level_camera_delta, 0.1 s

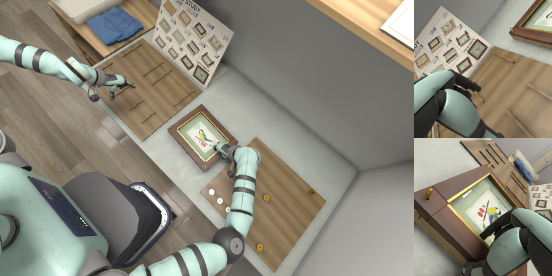R 128 835 242, 0 100 1, -68 -1 74, 26, tips 13 12 104, 13 66 105, 5 37 59. L -285 711 458, 0 100 0, -80 0 -60, 60, tips 13 10 103, 13 -89 104, 5 -36 62. Base. Camera 871, 8 93 35, 100 -8 0

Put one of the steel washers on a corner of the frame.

R500500500500500500501t500499500i500501500m500500502 L500500500500500500501t501500500i500500500m500500500
